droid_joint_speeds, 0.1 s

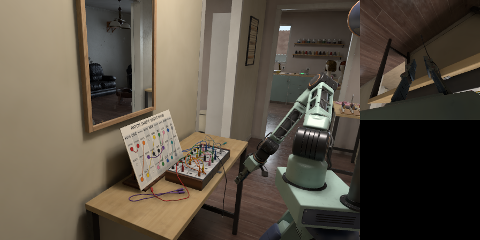R joints 119 57 40 140 -163 31 110, 191 -377 774, 36 -37 -86, 72 70 0, 27. Torso joints 361. Base. Camera 430 883 1450, 8 -96 -28, -100 -9 3

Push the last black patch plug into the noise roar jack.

[0.53, 1.09, -0.01, -0.56, -0.09, -0.19, -1.58, 0.80, 0.005, 0.000, 0.000, 0.00]
